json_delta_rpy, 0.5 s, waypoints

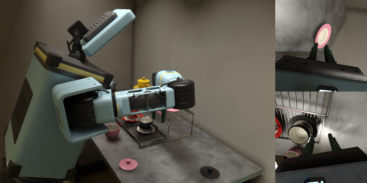R 483 -60 145, 1 -1 -100, 37 -93 1, 47. L 513 522 83, 73 29 -61, 57 22 79, 23. Base. Camera -167 -974 666, 47 82 -32, 87 -49 3

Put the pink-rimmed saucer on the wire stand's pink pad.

{"right": {"position": {"x": 40.4, "y": -173.6, "z": -1.0}, "rotation": {"roll": 0.2, "pitch": 0.0, "yaw": -34.6}, "grip": 0.37}, "left": {"position": {"x": 0.0, "y": 0.3, "z": -1.0}, "rotation": {"roll": 0.0, "pitch": 0.1, "yaw": 0.0}}, "base": {"forward": 0.0, "left": 0.1, "turn_left": 0.0}}
